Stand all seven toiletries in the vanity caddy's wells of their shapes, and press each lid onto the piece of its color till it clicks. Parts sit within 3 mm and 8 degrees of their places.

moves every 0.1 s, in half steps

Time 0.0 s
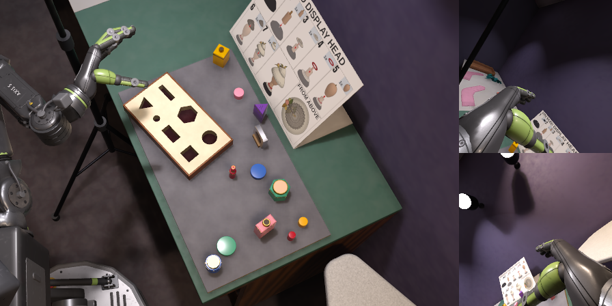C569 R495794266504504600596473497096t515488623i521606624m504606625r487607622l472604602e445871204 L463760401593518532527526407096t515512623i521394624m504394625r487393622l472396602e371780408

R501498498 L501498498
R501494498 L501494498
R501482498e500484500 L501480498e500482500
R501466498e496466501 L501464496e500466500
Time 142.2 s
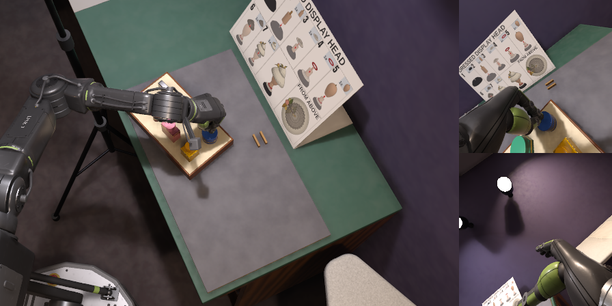C569 R478770238530504595592473472096t515488623i521606624m504606625r487607622l472604602e414847191 L504844400500600500412500452000t513456623i523454624m507449625r490457557l478459552e408812403

L497514497t502499500i501497501m499501500r499500499l501499499
L497510497t502500500i501497501m499500500r500501502l501501502
L499508498t502499499r500502504l501502504
L498506499t502499499i501498500r500501504l501502504
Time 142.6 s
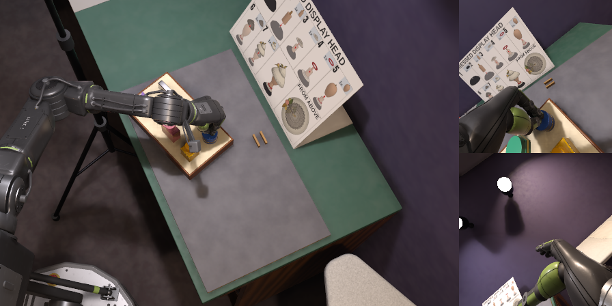C569 R478770238530504595592473472096t515488623i521606624m504606625r487607622l472604602e414847191 L503847400501600500412501452000t513458624i523452625m506449625r490458558l478459553e407814403

L498504499t502495498i500499500m500503499r500501503
Lt503489496i499503498m500506497r500500501
Lt503484494i499504497m500508496r500499498l500499498
hold
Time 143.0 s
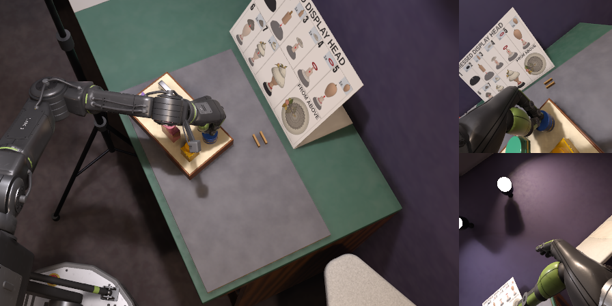C569 R478770238530504595592473472096t515488623i521606624m504606625r487607622l472604602e414847191 L504847400501600501412501452000t513457623i523454624m506450625r490458560l479460555e407814403

L497504497i498504498r500499497
L497512497r500499497l500499498
L497520497
L496526499
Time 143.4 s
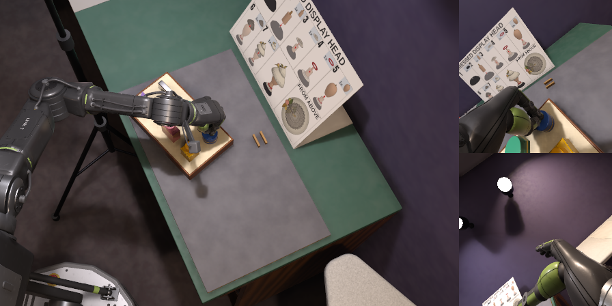C569 R478770238530504595592473472096t515488623i521606624m504606625r487607622l472604602e414847191 L504847400502600501412502452000t513456623i523454624m506450625r490457557l478459552e407814402

L496532499
L498536499
L498540499
hold
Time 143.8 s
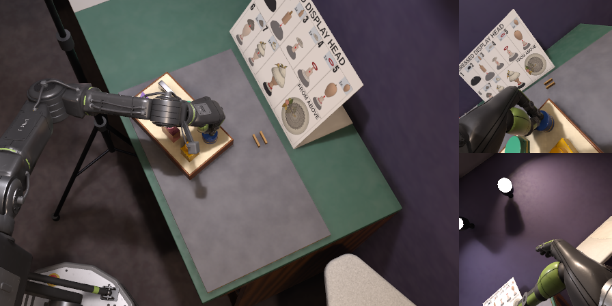C569 R477770237530504595592473472096t515488623i521606624m504606625r487607622l472604602e413847191 L503847400503600501412503452000t513456623i522454624m506450624r490457556l478459551e407815402

hold
Ll500500499
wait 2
L498542499
L498544499
L498546499
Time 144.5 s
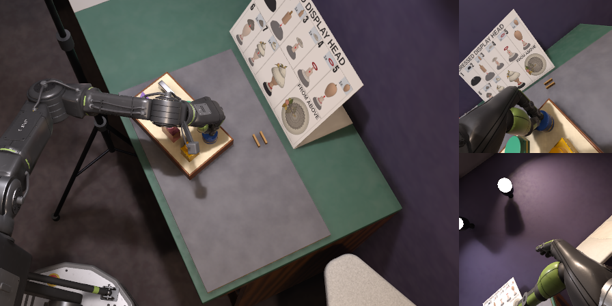C569 R477770237530504595592473472096t515488623i521606624m504606625r487607622l472604602e414847191 L503847400503600502412503452000t513456623i522454624m506449624r490457556l478459551e407815402

hold
hold
L498536499
L498526499
L498516499
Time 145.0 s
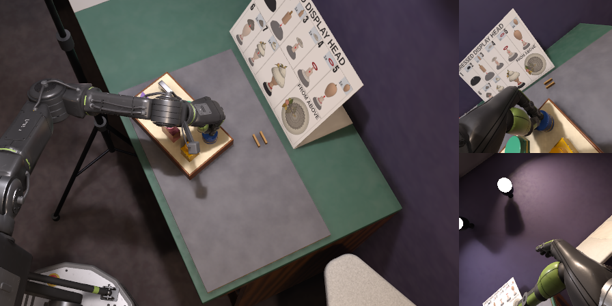C569 R477770237530504595592473472096t515488623i521606624m504606625r487607622l472604602e414847191 L504847400502600501412502452000t513456623i522454624m506449624r490457556l478459551e407815402

L498502499
L496488501
L492474508
L472466527i499504498
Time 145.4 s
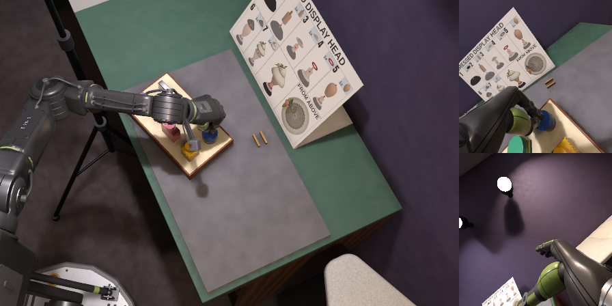C569 R478770238530504595592473472096t515488623i521606624m504606625r487607622l472604602e414847191 L503845401501600500412501452000t513456623i522454624m506449625r490457556l478459551e407813403

L452470545
L443482555
L445496555
L455508543
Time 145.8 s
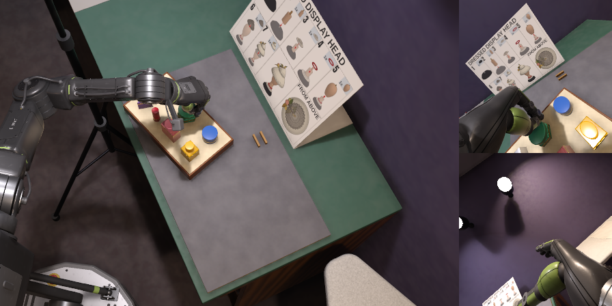C569 R478770238530504595592473472096t515488623i521606624m504606625r487607622l472604602e414847191 L492842412501600500412501452000t513456623i523454624m506449625r490457556l478459551e396815403

L469514531
L484516514t503493498i499500500m500504498r500499498l500499499
L495514503t503499500i501497501m500501500r500500499l501499500
L499510498t502499500i501497501r500501502l501500502
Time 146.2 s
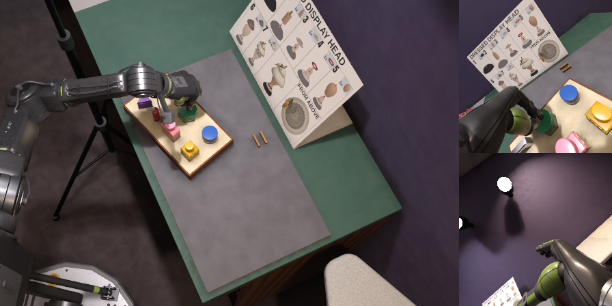C569 R478770238530504595592473472096t515488623i521606624m504606625r487607622l472604602e414847191 L488845417501600500412501452000t513457623i523453624m506449625r490456555l478458550e392819401

L499508498r500502504l501501503
L499508498i501498500m499501499l501502503
L499508498t502499499i501498500r500501503l501501503
Li501497501
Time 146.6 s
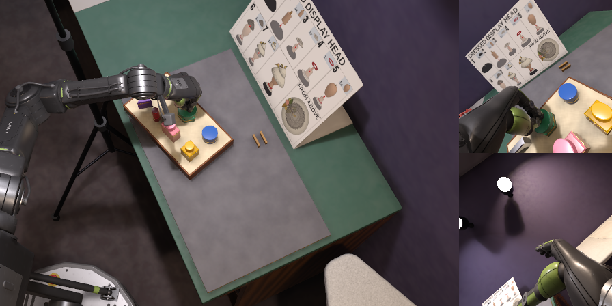C569 R478770238530504595592473472096t515488623i521606624m504606625r487607622l472604602e413847191 L488847417501600500412501452000t513457624i523453625m506449625r490458559l479459553e392819401

Lt502493497i500500499m500504498
L498504499t503486495i499503498m500507497r500500499l500500499
Lt503485494i499504497m500508496r500499498l500500498
L499504498r500499497
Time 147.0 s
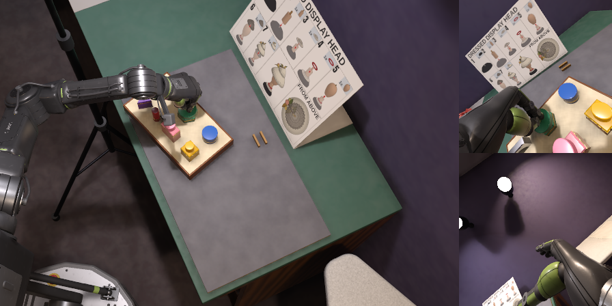C569 R478770238530504595592473472096t515488623i521606624m504606625r487607622l472604602e414847191 L488847417501600500412501452000t513456623i523454624m506449625r490459560l479460554e392819401

L499510498t503486495i498503498l500499498
L499518498i498503498r499499498
L497526497
L496532499t504486495l500499499
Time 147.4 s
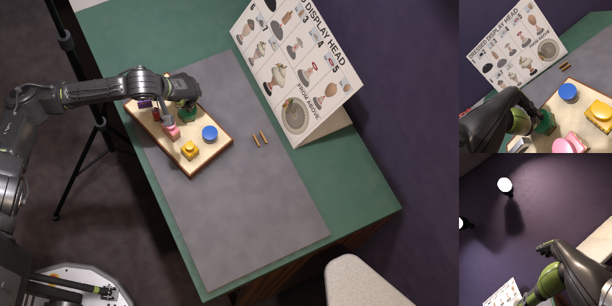C569 R477770238530504595592473472096t515488623i521606624m504606625r487607622l472604602e414847191 L488847416502600501412503452000t513456623i523454624m506449624r490457557l478459552e392820400

L498536499r500500499
L498540499
Lt504486495
hold
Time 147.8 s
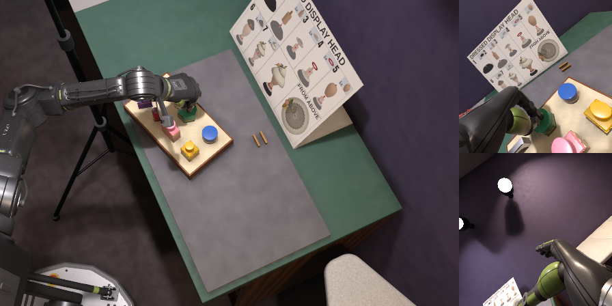C569 R477770237530504595592473472096t515488623i521606624m504606625r487607622l472604602e413847191 L488847416503600502412503452000t513455623i523454624m506449624r490457556l478458551e392820400

hold
L498542499
L498546499
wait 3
L498538501
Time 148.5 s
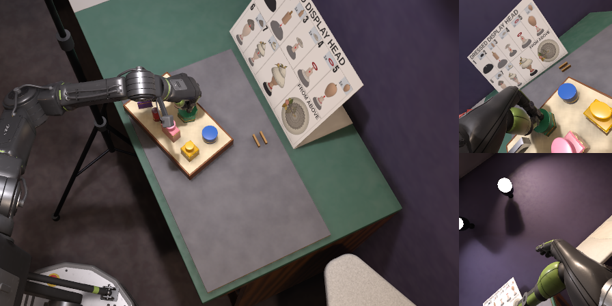C569 R477770237530504595592473472096t515488623i521606624m504606625r487607622l472604602e414847191 L488847416503600502412504452000t513455623i523454624m506449624r490457556l478458551e392820400

L498530501
L498518499
L498508499
L498500499t504487495
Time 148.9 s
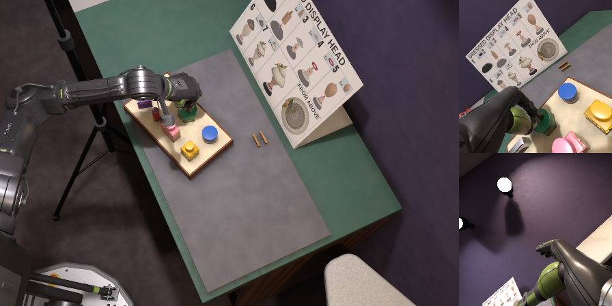C569 R478770238530504595592473472096t515488623i521606624m504606625r487607622l472604602e414847191 L488847416501600501412502452000t513455623i523454624m506449625r490457556l478458551e392820400

L498492499t504488496i499503499m500507497
L499490498t503489496i499502499
Lt503490496i499502499m500507497r500500501l501501501
Lt503492497i499502499m500506497
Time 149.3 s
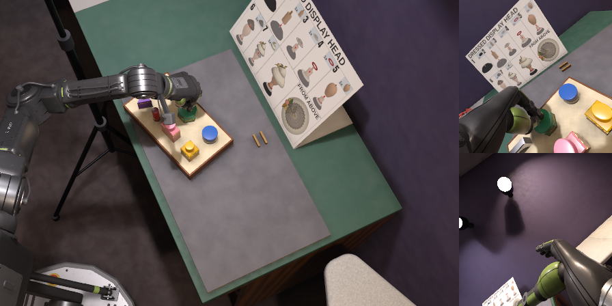C569 R478770238530504595592473472096t515488623i521606624m504606625r487607622l472604602e414847191 L488846417501600500412501452000t513455623i523453624m506448625r490457556l478458551e392819401

Lt503492497r500500501
Lm499506497r500500501l500500501
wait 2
Lt503494498i499500500m500505498r500500499l500500499
L498494499498498499500t502498499i501494502m500501499
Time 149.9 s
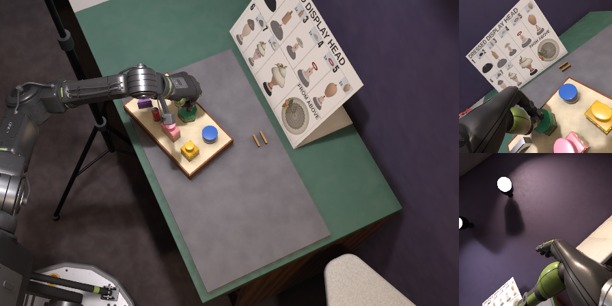C569 R478770238530504595592473472096t515488623i521606624m504606625r487607622l472604602e414847191 L488846416501600500412501452000t513456623i523453625m506448626r490458557l478459552e392819401

L498486499497494497500t501512501i503484503m500488501r500500502l501500501
L498478501494488492500t501529501i504468503m500477501r500501504l501502505
L497472503489482489500t500533501i502468501m500473501r500502508l501502507
L495468505485476485500t500525500m500477500
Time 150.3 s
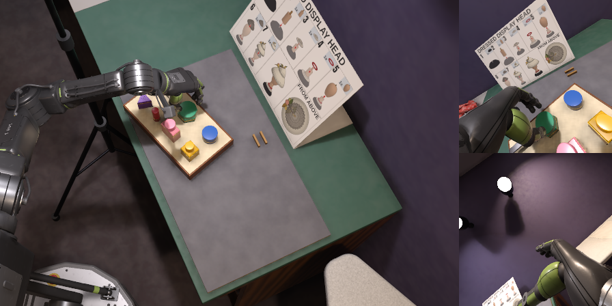C569 R478770238530504595592473472096t515488623i521606624m504606625r487607622l472604602e413847191 L488842417508599494418503443045t514483625i526422628m506424627r490459563l479461557e392821400

L494466507483474485500i498488497m500487499r500501504l500500503
L495468511483474485500t501504500i498496498r500500502
L494470513483472485500m500499499l500500501
L494472515483474485500e500510494
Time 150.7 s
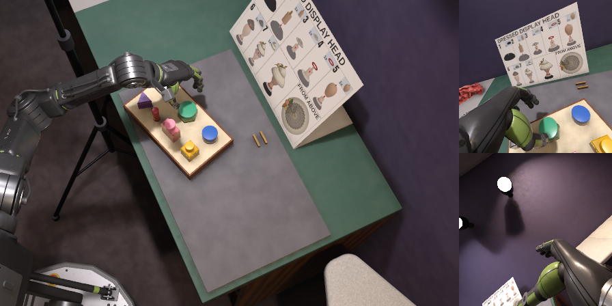C569 R478770238530504595592473472096t515488623i521606624m504606625r487607622l472604602e413847191 L488836419520597485430503429060t515491624i524416626m506415626r490460566l478461559e392824398

L493474517485474485500
L493480517487476488500
L494484515489482489500
L494490513492486492500
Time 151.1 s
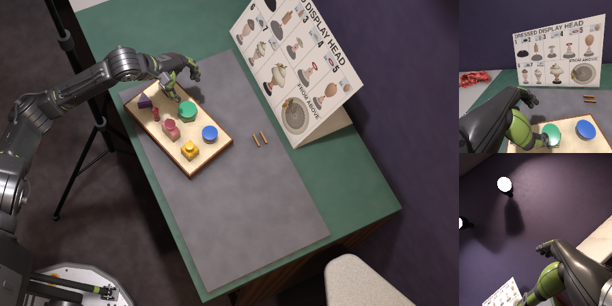C569 R478770238530504595592473472096t515488623i521606624m504606625r487607622l472604602e414847191 L487831423533592479444501417060t515491624i524416626m506416625r490460566l478461560e392827396

L496496507493490494500
L498500501
L498502499500498500500
hold
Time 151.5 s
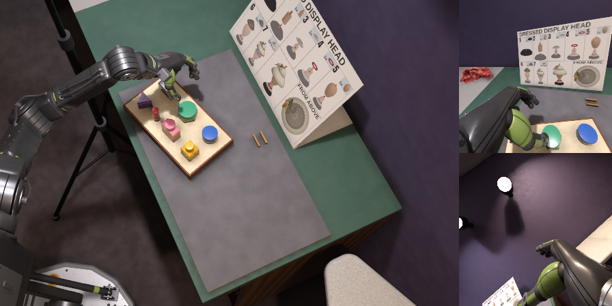C569 R478770238530504595592473472096t515488623i521606624m504606625r487607622l472604602e414847191 L487832424536591478448500415060t515491624i524416626m506416625r490460566l478461560e392828395

hold
hold
hold
hold
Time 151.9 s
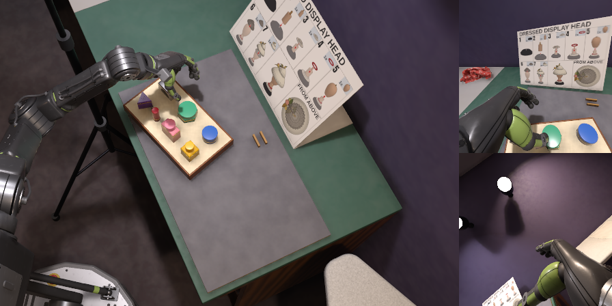C569 R478770238530504595592473472096t515488623i521606624m504606625r487607622l472604602e414847191 L487832424536591478448500415060t515491624i524416626m506416625r490460566l478461560e392828395

hold
hold
hold
hold
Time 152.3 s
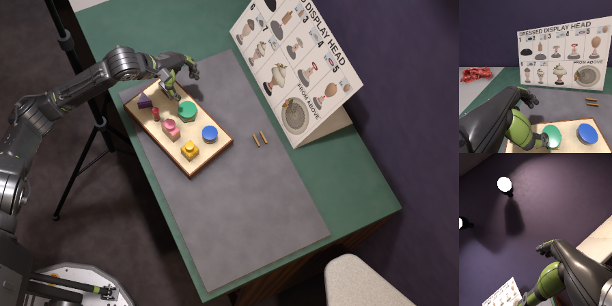C569 R478770238530504595592473472096t515488623i521606624m504606625r487607622l472604602e414847191 L487832424536591478448500415060t515491624i524416626m506416625r490460566l478461560e392828395

done
